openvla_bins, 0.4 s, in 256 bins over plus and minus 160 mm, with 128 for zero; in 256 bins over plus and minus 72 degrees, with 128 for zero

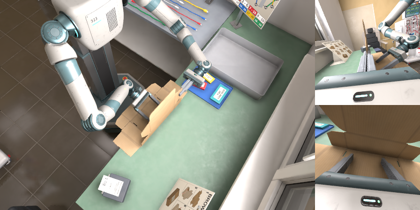R -8 58 1382, 71 67 21, -58 73 -35, 110. L 130 -69 1280, -65 67 -36, -76 -57 31, 2. Base. Camera 2123, 4 -41 -91

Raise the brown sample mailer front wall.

128 129 128 128 128 128 218 152 147 124 142 112 135 0 128 128 128
